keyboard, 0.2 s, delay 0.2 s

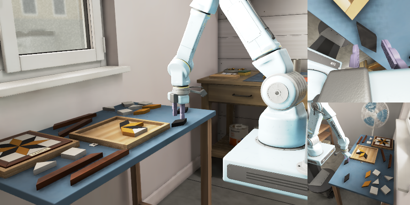R 97 323 1195, 0 100 0, -42 0 91, 49. Camera 1146, -1 22 98, 100 4 0

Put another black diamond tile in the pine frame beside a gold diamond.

> f10 w2
